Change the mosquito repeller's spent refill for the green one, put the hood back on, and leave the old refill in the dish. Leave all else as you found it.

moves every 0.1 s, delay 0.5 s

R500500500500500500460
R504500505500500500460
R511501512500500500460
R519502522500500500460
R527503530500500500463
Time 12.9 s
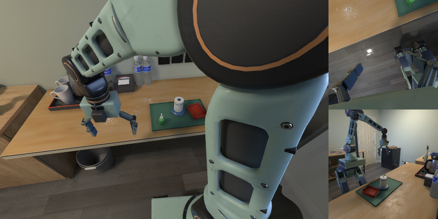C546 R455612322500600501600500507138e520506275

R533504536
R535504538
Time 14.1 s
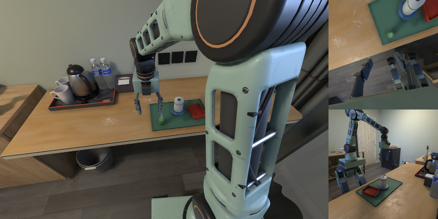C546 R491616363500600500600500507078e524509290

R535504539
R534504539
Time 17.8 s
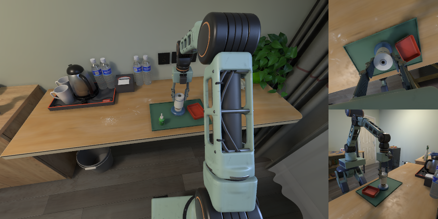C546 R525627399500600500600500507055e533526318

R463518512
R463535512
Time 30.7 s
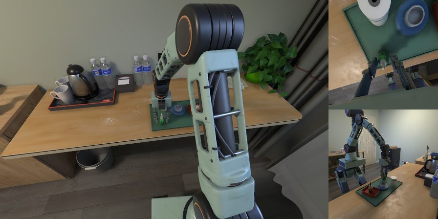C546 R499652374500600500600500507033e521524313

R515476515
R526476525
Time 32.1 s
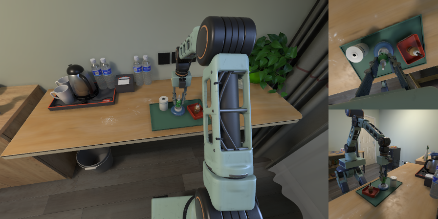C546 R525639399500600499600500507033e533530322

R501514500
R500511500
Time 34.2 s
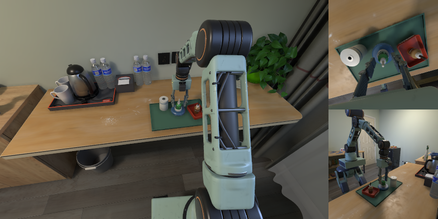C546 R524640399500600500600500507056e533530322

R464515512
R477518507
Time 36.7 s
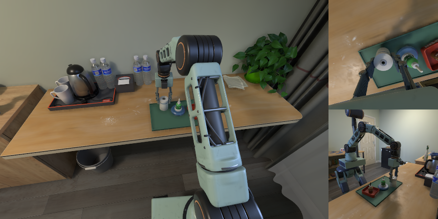C546 R502645407500600500600500507055e523540329

R500464500
R504459499
R509456497
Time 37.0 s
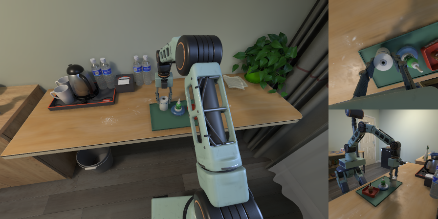C546 R502645406500600500600500507055e523540329

R519459494
R528466491
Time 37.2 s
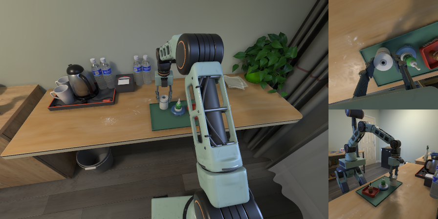C546 R502638406500600500600500507055e523538328

R535475489
R536485489
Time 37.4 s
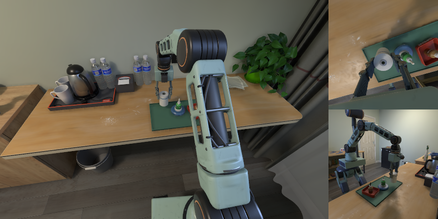C546 R502631406500600500600500507055e524535325

R532493490
R525499492
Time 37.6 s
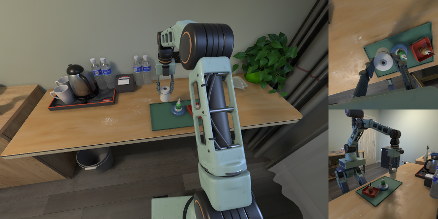C546 R506621405500600501600500507055e526531322

R514501495
hold
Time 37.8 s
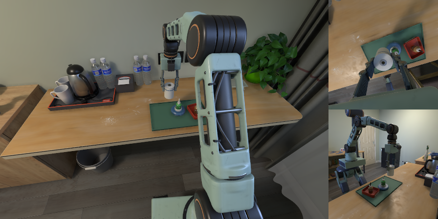C546 R513616403500600501600500507055e529527319

R501500500
hold
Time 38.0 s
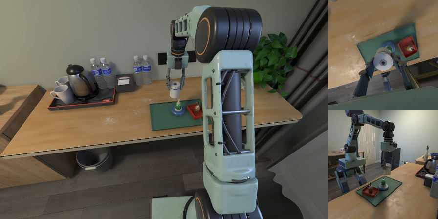C546 R521614400500600500600500507055e532524316

hold
R500509499
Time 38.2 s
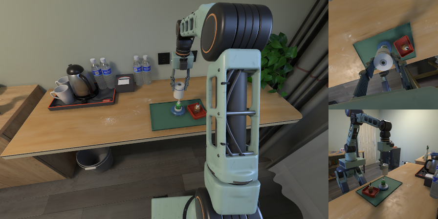C546 R524614399500600500600500507055e534523315

R500521499
R501533499
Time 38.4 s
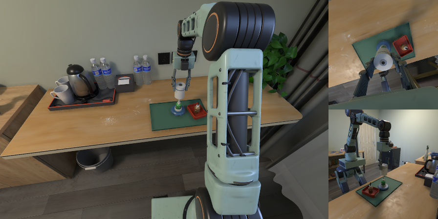C546 R524614399500600500600500507055e534523315

R501538499
R500536500
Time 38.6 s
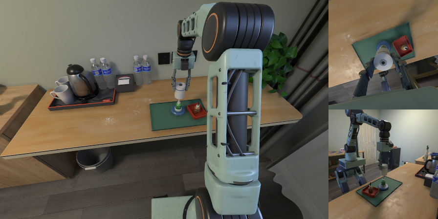C546 R525614399500600500600500507055e534524315

R500530500
R500520500
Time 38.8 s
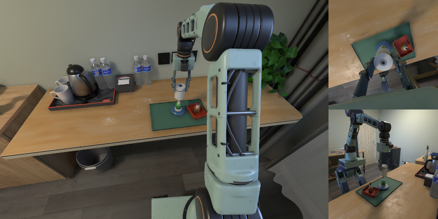C546 R525618399500600500600500507055e534524316

R500512499
R500509500
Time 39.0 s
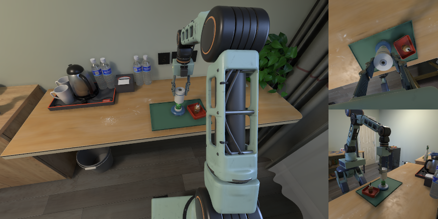C546 R525627399500600500600500507055e534526318

R500509500
R500508500
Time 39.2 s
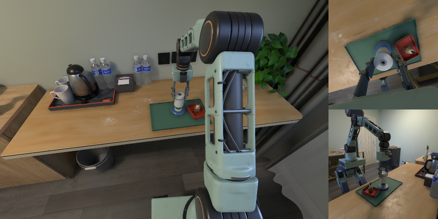C546 R525634399500600500600500507055e534528320

R500507499
R500504500
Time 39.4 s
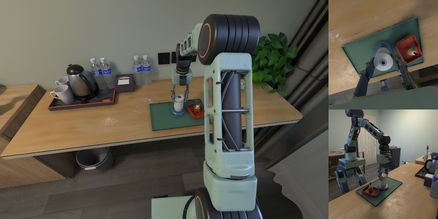C546 R525637399500600500600500507055e534529321

hold
hold
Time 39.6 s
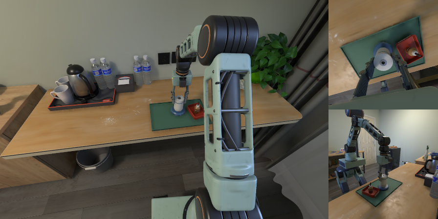C546 R525639399500600500600500507055e534530321

hold
R500500500500500500523
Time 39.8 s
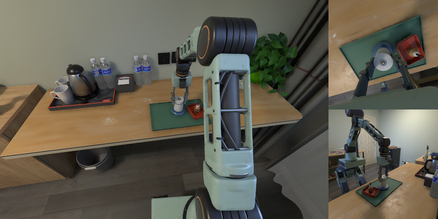C546 R525640399500600500600500507055e534530322

hold
hold
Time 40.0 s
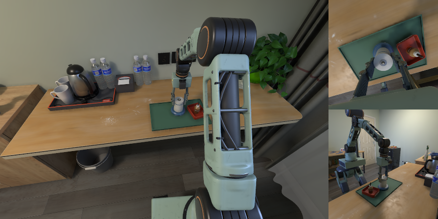C546 R525640399500600500600500507055e534530322

hold
hold
hold
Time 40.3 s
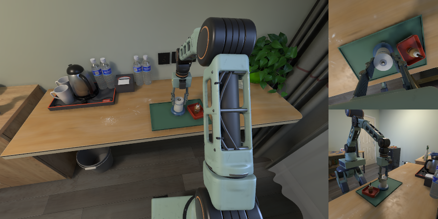C546 R525640399500600500600500507055e534530322

R500495500
R500487500
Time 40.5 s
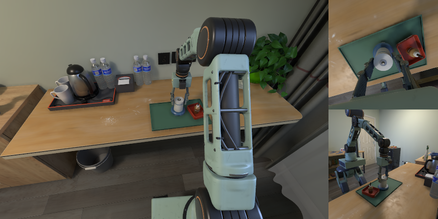C546 R525640399500600500600500507074e534530322

R500475500
R500464500
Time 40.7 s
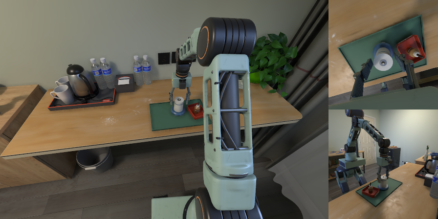C546 R525640399500600500600500507078e534530322

R500458500
R500456500
R500463500
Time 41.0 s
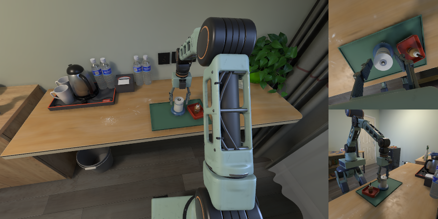C546 R525639399500600500600500507078e534529321

R500474500
R500486501
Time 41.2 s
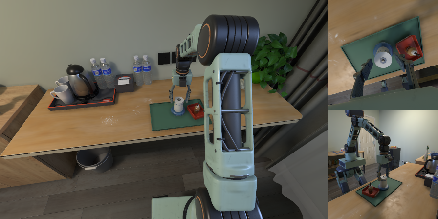C546 R525633399500600500600500507078e534527319

R500494501
hold
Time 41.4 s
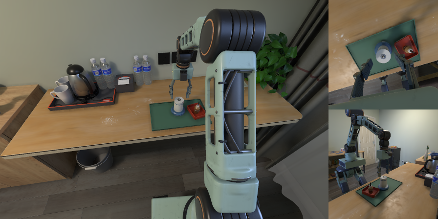C546 R525623399500600500600500507078e534524316

hold
hold
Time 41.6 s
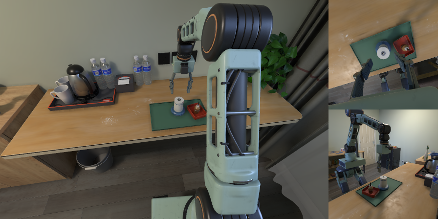C546 R525616399500600500600500507078e534523315

hold
hold
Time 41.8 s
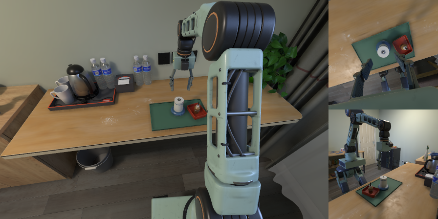C546 R525613399500600500600500507078e534523314

hold
hold
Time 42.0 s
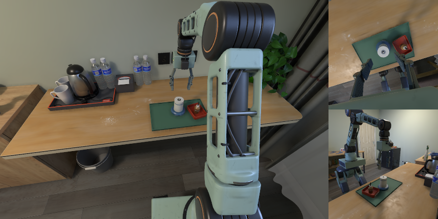C546 R525613399500600500600500507078e534523314

hold
hold
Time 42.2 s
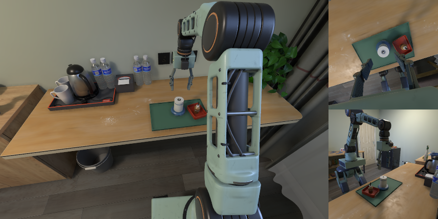C546 R525613399500600500600500507078e534523314

hold
hold
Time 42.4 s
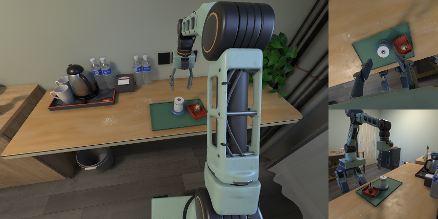C546 R525613399500600500600500507078e534523314

hold
hold
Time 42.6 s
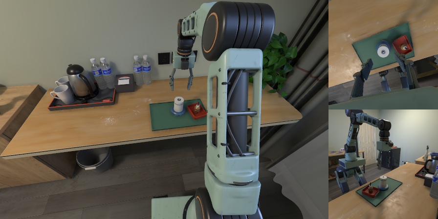C546 R525613399500600500600500507078e534523314

done
